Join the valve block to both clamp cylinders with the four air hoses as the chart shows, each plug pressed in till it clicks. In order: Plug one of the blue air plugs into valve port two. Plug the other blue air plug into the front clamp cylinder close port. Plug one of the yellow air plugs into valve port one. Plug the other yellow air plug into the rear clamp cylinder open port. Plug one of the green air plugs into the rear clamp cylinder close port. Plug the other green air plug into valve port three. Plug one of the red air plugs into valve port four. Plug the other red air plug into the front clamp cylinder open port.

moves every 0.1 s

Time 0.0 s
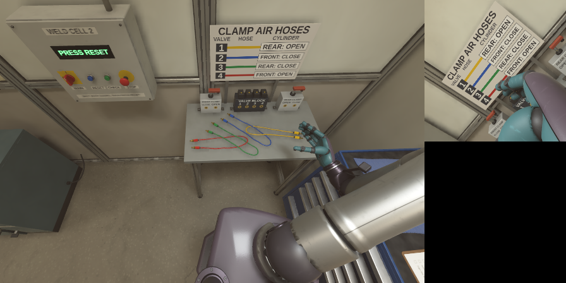C558 R583638342410493544544496590096t515488623i521606624m504606625r487607622l472604602e607560282

R499499499
B504502500
B516506500
B531511500
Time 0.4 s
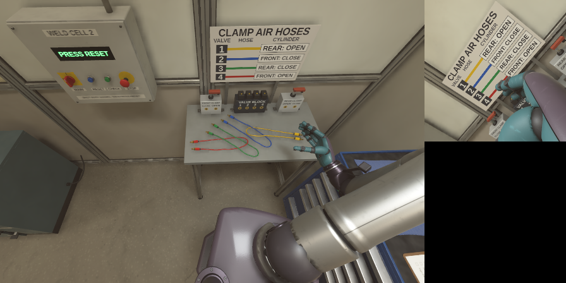C558 R583638343410493544544496590096t515488623i521606624m504606625r487607622l472604602e607560282

B543515500
B551518500
B552519500
B548517499
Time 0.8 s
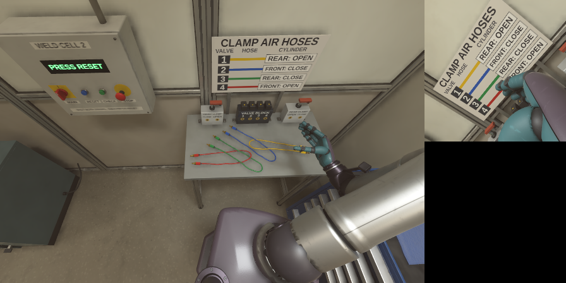C558 R583638342410493544544497590096t515488623i521606624m504606625r487607622l472604602e607560281

B538514499
B525509500
B511504500
hold
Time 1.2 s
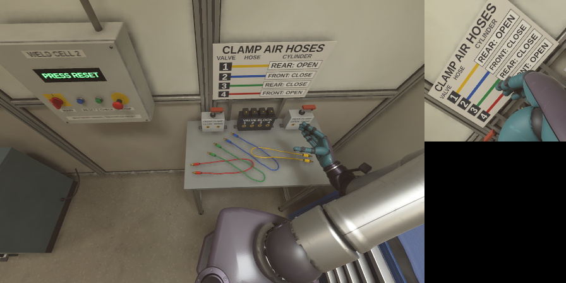C558 R583638341410493544544496590096t515488623i521606624m504606625r487607622l472604602e607560280

hold
hold
hold
hold
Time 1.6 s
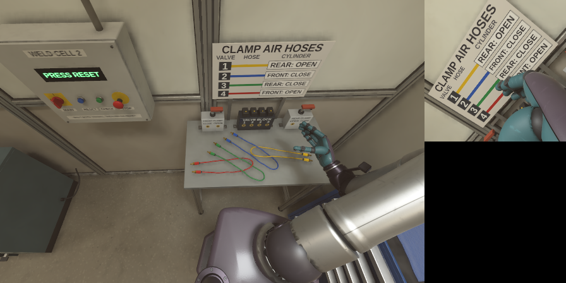C558 R583638342410493544544496590096t515488623i521606624m504606625r487607622l472604602e607560282

hold
hold
hold
R499503499e500504500
R499510499e500511500
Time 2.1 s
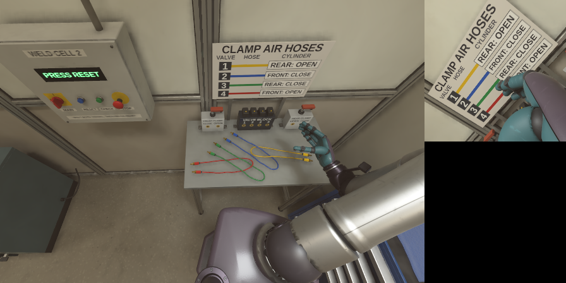C558 R583638342410493544544496590096t515488623i521606624m504606625r487607622l472604602e607560282

R499519499e500519500
R500527499e502527501
R500532499e504532502
R499531499e503531502
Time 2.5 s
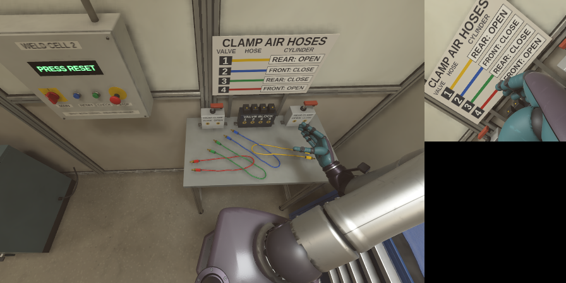C558 R583640342410493544544496590096t515488623i521606624m504606625r487607622l472604602e607560282

R499529499e501529501
R499528499e500528500
R499527499e499528500
R499527499e499528500
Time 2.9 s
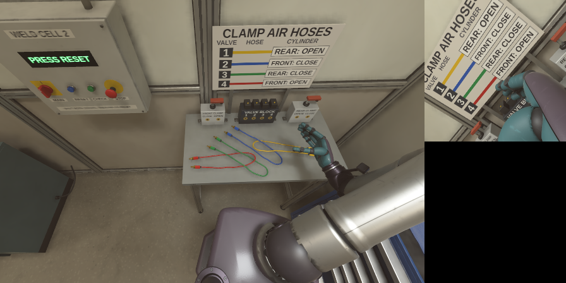C558 R583640342410493544544496590096t515488623i521606624m504606625r487607622l472604602e608561282

R499527499e499528500
R499528499e500529500
R500526499e499527499
R500520499e496522497
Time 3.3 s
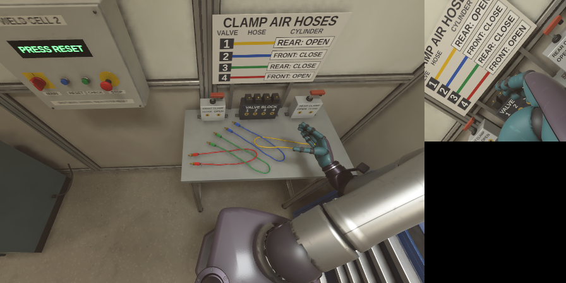C558 R583640342410493544544496590096t515488623i521606624m504606625r487607622l472604602e608562282

R500512499
R499505498
hold
hold
hold
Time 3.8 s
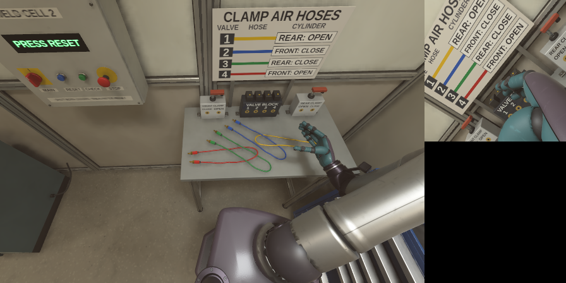C558 R583638342410493544544496590096t515488623i521606624m504606625r487607622l472604602e607560282

Rr500499500
Ri501500500m501500500r500482501l500495503
Ri502500500r501452490l503467506
Rm502500500r502437461l507440489
Ri502500500r502455449l507442460
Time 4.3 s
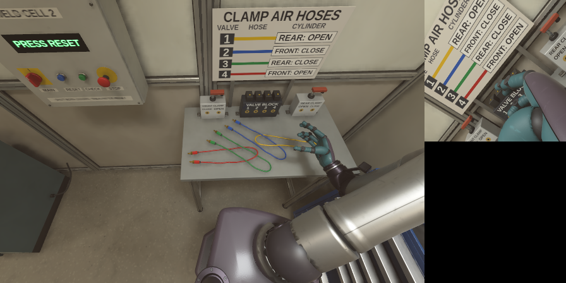C558 R583638342410493544544496590096t515488623i523605624m505606625r488558610l476570608e607560282

Rl502470454
Rr501498480l501494469
Rl501501491
R499499501t500504501i500494501m500495500r500500495l501500496
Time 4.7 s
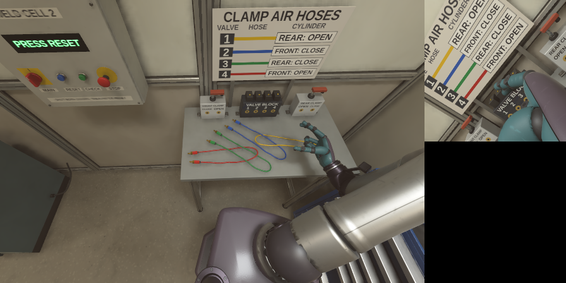C558 R583638342410493544544496590096t515488623i524605624m506606625r490540568l478539562e607560282

R499498509502503496500t500512501i500485501m500488500
R499497520505507492500t500511501i500486501m500488500
R499496536508512486500t500513500i500489500m500488500
R499495551511517481500t500512500i500489500m500488500
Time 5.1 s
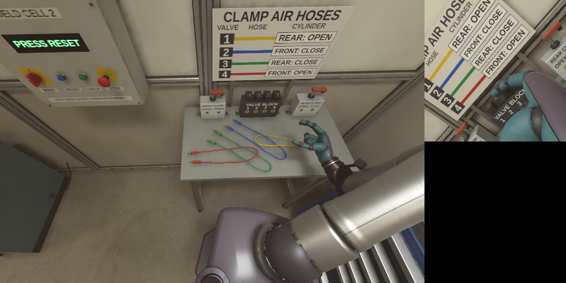C558 R583638346412496547548491587079t515499624i524591626m506595625r490540566l479539560e606560283

R498495562511522477500t500513500i500489500m500488500
R495495568510525475500t500513500i500489500m500488500
R492498569507527474500t500511500i500488500m500488500
R488501568504529474500t500510500i500488500m500488500
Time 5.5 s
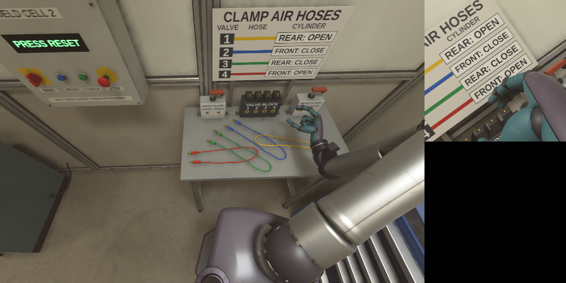C558 R582637370429511570563465570046t515516624i524576626m506578625r490540566l479539560e601560291

R482508564498530475500t500509500i500494500m500488500
R476516559492530476500t500509500i500495500m500495500
R467526550485528477500t500503500m500496500
R459536540478525479500t500503500
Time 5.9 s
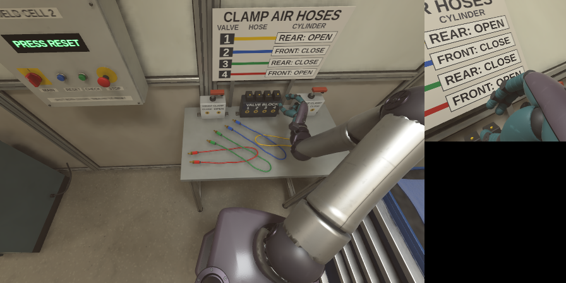C558 R577642391460530586570449550027t515526624i524567626m506568625r490540566l479539560e591561303

R450544525473520482500t500503499i500496499m500496499
R443550512469516485500t500502500i500499500m500499500
R439552499467510487500
R438551489467506490500
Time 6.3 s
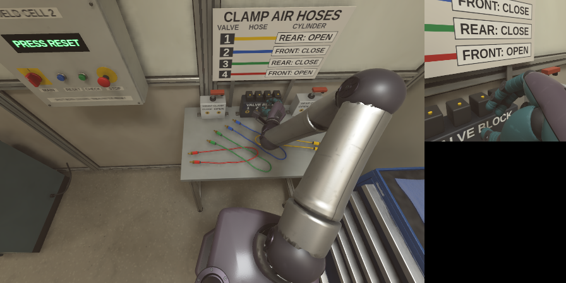C558 R564656397483558580570450551023t515528624i524565625m506565625r490540566l479539560e574562314

R441546482469502493500
R446541478472500495500
R457532480478499496500
R467523483483498497500
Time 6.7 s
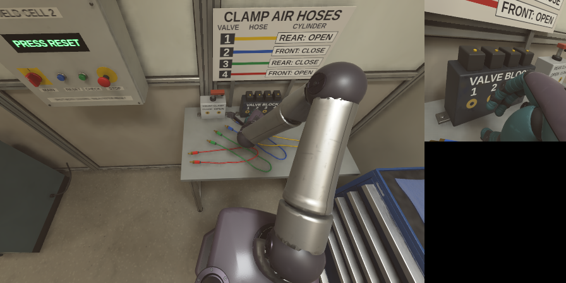C558 R544673390492583554568465565024t515527624i524566626m506566625r490540566l479539560e561562318

R481514489
hold
R498502497498500500500
hold
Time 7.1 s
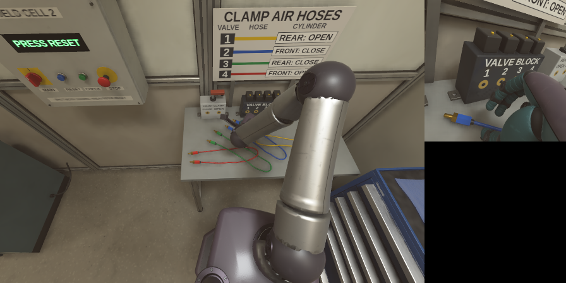C558 R539677387492588547566469568024t515527624i524566626m506566625r490540566l479539560e557562319

R500499499
hold
R500499500499500500500
R501501503496499500500
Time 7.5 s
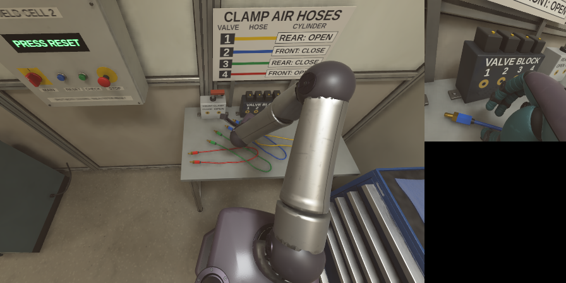C558 R539677387493589546566470569024t515527624i524566626m506566625r490540566l479539560e557562319

R501502507491498500500
R502503511486496499500
R501504513483495499500
R500505515481495499500
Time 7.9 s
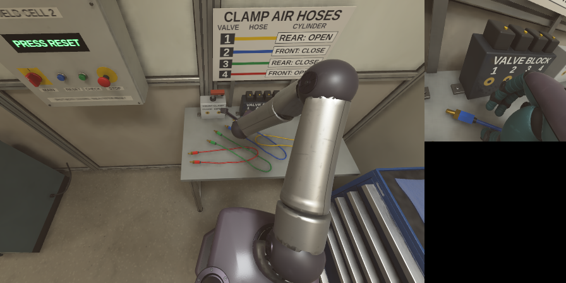C558 R539679391492595532563480575024t515527624i524566626m506566625r490540566l479539560e557560318

R500506515480495499500
R500507516480494499500
R499509514483495500500
R499514510487496500500
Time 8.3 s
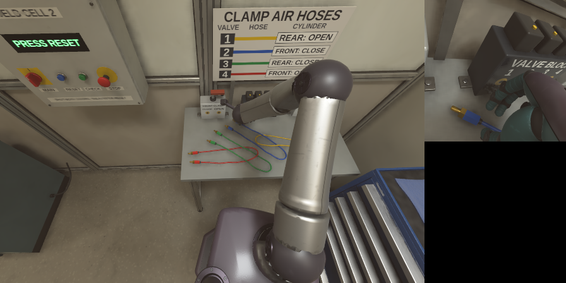C558 R539682395492599510559496581024t515527624i524566626m506566625r490540566l479539560e555561318

R499518506492497500500
R500519502
R501517500
hold
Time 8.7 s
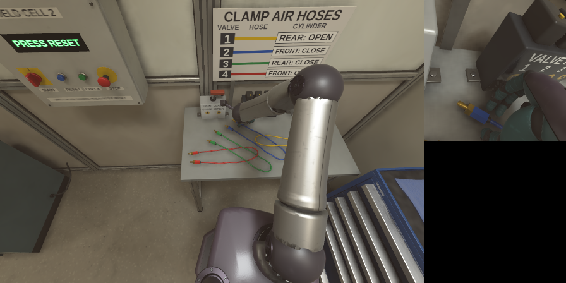C558 R539687396492600505557500582024t515527624i524566626m506566625r490540566l479539560e555566322

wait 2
Rm500502501
hold
Rt500505500i500494500m501497501
R501502499
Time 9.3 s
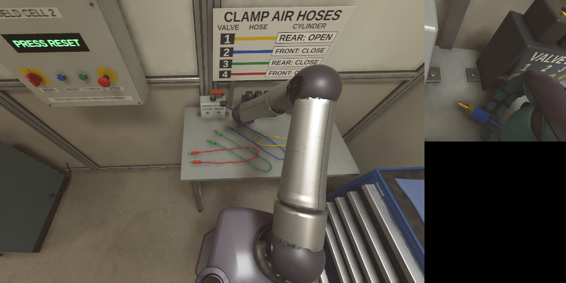C558 R539688396493600505557500582019t515529625i524563626m506564625r490540566l479539560e555566322

Rt500505500i500493500m500496501
Rt500505500i500493500m500496501
R499502497t500505500i500493500m500496501
Rt500505500i500498499m500496500
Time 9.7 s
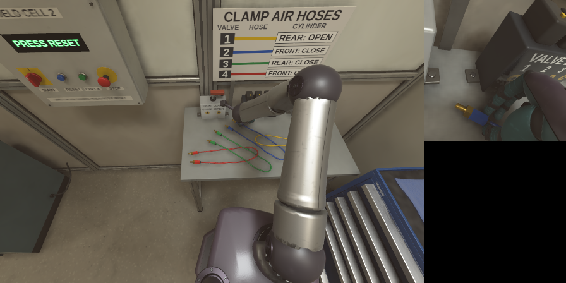C558 R539688396493600506557499582010t515533625i525557627m507559625r490540566l479539560e555566322

Rt500500499m500495500
Rm500495500
hold
Rm500496501
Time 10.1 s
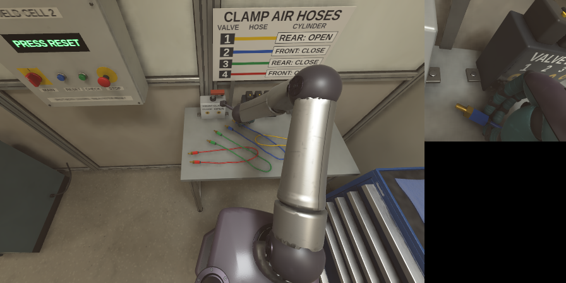C558 R539688396493600505557500582008t515533624i524558626m507553624r490540566l479539560e555566322

Rm500497501
Rm500497501
R500501498t500501500m500496501
R500496498t500501500m500496501
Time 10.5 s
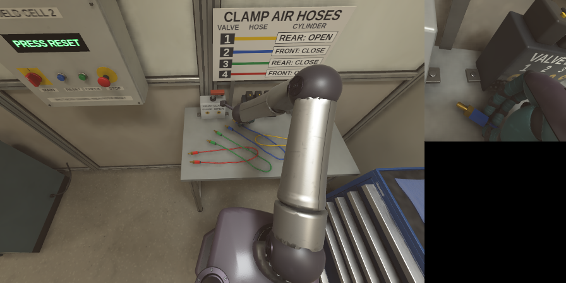C558 R539688396493600505557500582008t515531624i524557625m507550625r490540566l479539560e555566322

R500489497501500502500t500504500i499498500m499500500
R501476496502501503500t501512497i499495498m499497497r500500498l500500498
R503461495505503504500t502518494i498492497m499493495r500500497l501500497
R509455487509509504500t502514496i499494498m500493497
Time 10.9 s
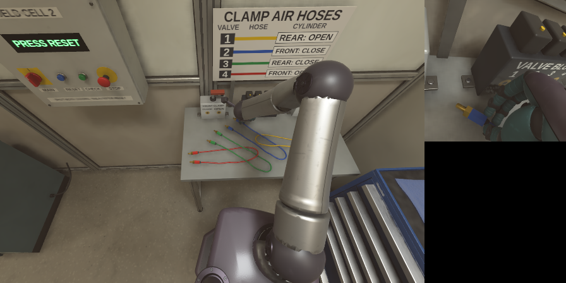C558 R539680395490599509559499581004t514534624i523554624m506550625r490540564l479539558e556562319

R515455478514517503500t501508498i499498500m500496498r500500497l501501497
R519464471516523501500r500500497
R521472469516527500500i500497499m499496498l500500498
R523483473514529501500r500501498l500500498
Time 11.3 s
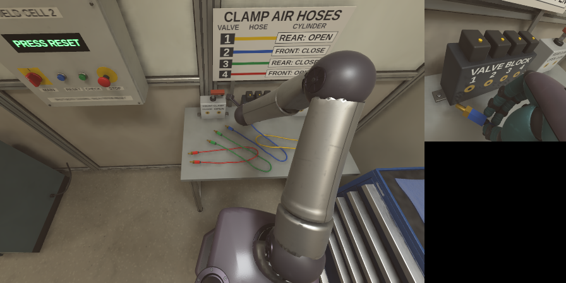C558 R545669388492596527577488563004t514533624i524555625m507551626r490540561l479540555e554552310

R524491479511531502500l500501498
R525501487508531505500l500501499
R526508494505531507500r500501500
R525514500502530509500l500500501
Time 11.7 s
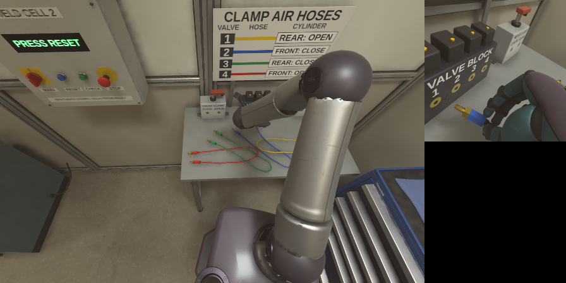C558 R552668385498593537593488536004t514533624i524554625m506551626r490541560l478540554e553552310

R523516504501527510500
R519515505500522510500r500501499l501500500
R514512505499517508500l501500499
R509508503499510505500r500501498
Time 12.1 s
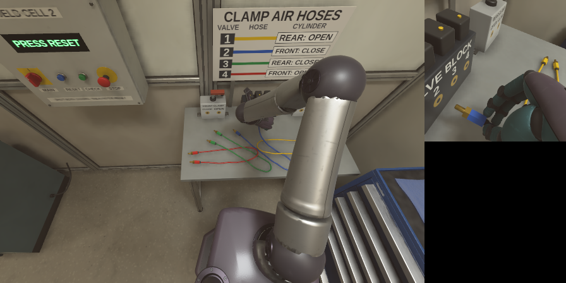C558 R559674386498593538600499508004t514533624i524554625m506551626r490542559l479541554e556557314

hold
Rl500501499
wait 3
R501499498
R502498498
hold
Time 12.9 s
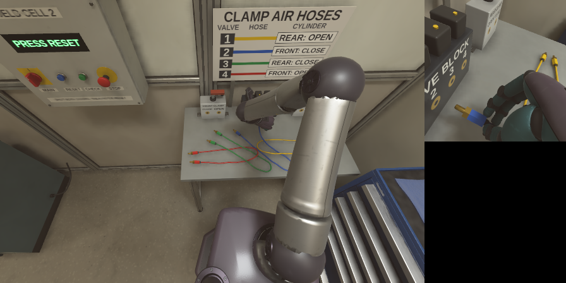C558 R560675387498593537600500506004t514533624i524554625m506551626r490542558l479541553e557558315

hold
R501499498
hold
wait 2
R501500501498500500500
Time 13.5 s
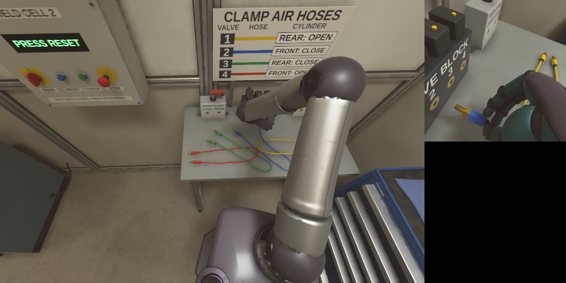C558 R560674386498593537600500506004t514533624i524554625m506551626r490542558l479541553e557557315

R501502503496499500500
R501504508493497500500
R501505511491496500500
R501505513492497500500
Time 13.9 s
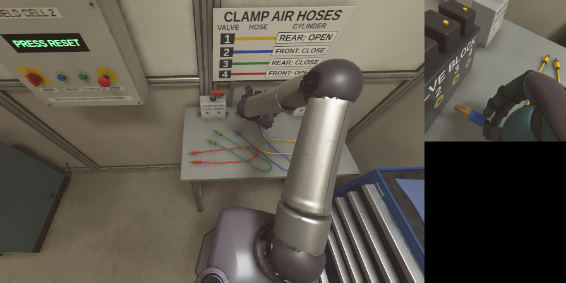C558 R560676389497595530600500508004t514533624i524554625m506551626r490542558l479541553e558560317

R501503513494498500500
R500502509
hold
R501499501
